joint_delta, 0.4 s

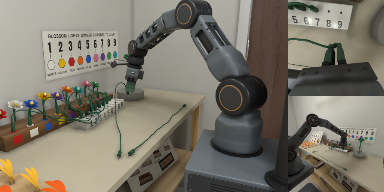R joints 29 34 85 10 54 -52, 544 -240 99, 18 6 -98, 30 -95 0, 10. Torso joints 391. Base. Camera 51 790 366, 37 -89 -25, -92 -38 0

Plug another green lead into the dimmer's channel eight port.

R459503549627295581490 B500500500
